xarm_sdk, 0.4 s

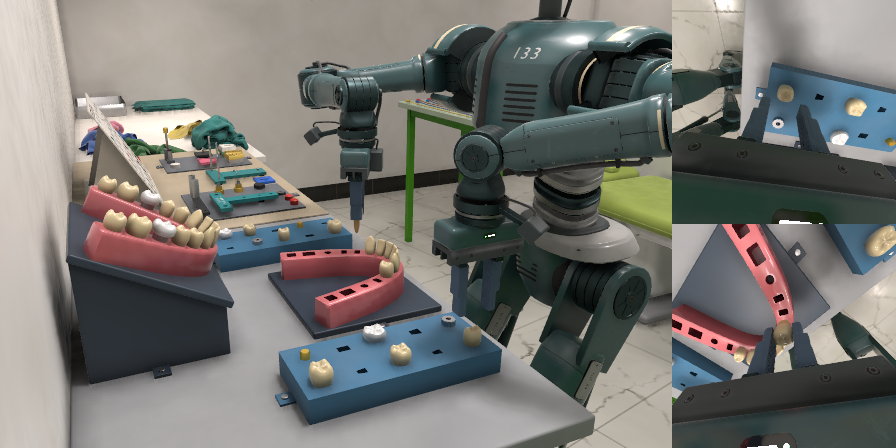R 376 -57 133, 0 -1 -100, -51 -86 0, 22. L 354 279 97, 0 -1 -100, 100 -2 0, 35. Base. Camera 799 886 469, -35 -88 -33, -92 38 -2
right.set_servo_cartesian([376.0, -57.4, 133.1, 179.8, -0.4, -30.4])
right.set_gripper_position(168)
left.set_servo_cartesian([354.2, 278.6, 96.6, -179.9, 0.7, 89.1])
left.set_gripper_position(270)
base.move(0.0, 0.0, 0.0)

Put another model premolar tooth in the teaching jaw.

right.set_servo_cartesian([375.6, -56.7, 127.6, 180.0, -0.1, -29.6])
right.set_gripper_position(128)
left.set_servo_cartesian([354.8, 280.2, 92.4, -179.7, 0.4, 90.3])
